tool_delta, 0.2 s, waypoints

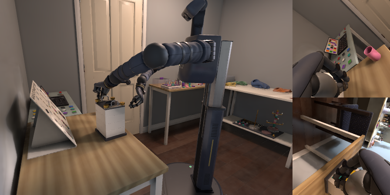R -92 342 1039, -71 55 -44, 66 30 -69, 0, tips 15 41 124, 24 50 125, 6 50 125, -10 41 60, -22 41 54. L -272 269 948, -36 92 14, 58 34 -74, 0, tips 15 -41 124, 24 -50 125, 7 -50 125, -10 -40 61, -21 -40 55. Base. Camera 437, 1 26 97, 100 -3 0

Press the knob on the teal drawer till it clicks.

R489530526497490489500t500503499i499498499m500499499r500500500l500500501 L478499505505517495500t500496499i500502499m500502499r500500500l500500500 B500500500
